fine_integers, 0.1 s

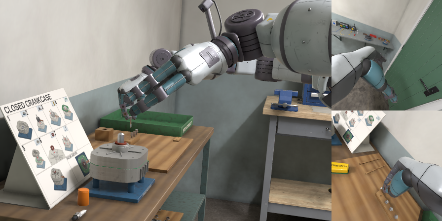R 842 -387 1000, 0 0 -100, 86 50 0, 0, tips 21 45 152, 24 71 154, 9 55 79. L 533 590 1235, 79 4 -61, 8 -100 3, 119, tips 21 14 152, 30 -130 154, 6 -130 154. Base. Camera 272 1553 1380, 21 -96 -17, -97 -23 7
84152,-38702,100049,-15628,-27229,53,0,2127,4500,15221,2438,7053,15416,902,5541,7861,53266,59003,123544,-28101,-1388,-13867,11900,2139,1353,15193,2993,-12963,15359,581,-13014,15447,0,0,0

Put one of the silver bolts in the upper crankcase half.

82943,-34805,103800,-15610,-27220,67,0,2231,5442,14945,2585,6207,15180,902,5541,7847,53262,59032,123522,-28106,-1388,-13869,11900,2133,1348,15195,2994,-12955,15362,581,-13005,15450,6,3,3
